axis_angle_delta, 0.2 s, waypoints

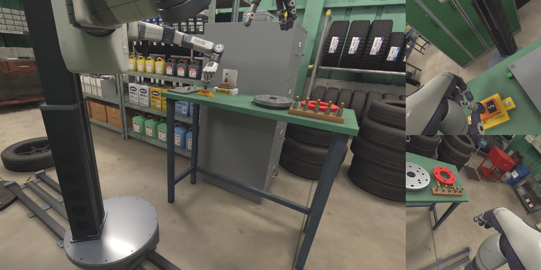R 556 -285 1214, 0 0 -100, 100 0 0, 96, tips 15 -12 123, 21 106 124, 4 106 125, -13 107 122, -28 104 102. L 540 323 942, 0 1 -100, 63 78 0, 12, tips 18 -28 106, 18 -65 108, 7 -44 69, -10 -41 60, -22 -40 54. Base. Camera 230 -903 1129, 22 90 -38, 97 -22 5

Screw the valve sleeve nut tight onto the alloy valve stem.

right position: 0.0 0.0 0.0
left position: 0.1 0.2 0.1; rotation: -0.01 -0.02 1.00 30.0; gripper: 1.1; thumb: 0.0 0.0 0.0; index: 0.0 0.0 0.0; middle: 0.0 0.0 0.4; ring: 0.0 0.1 0.4; little: 0.0 -0.1 0.3
base: 0.0 0.0 0.0
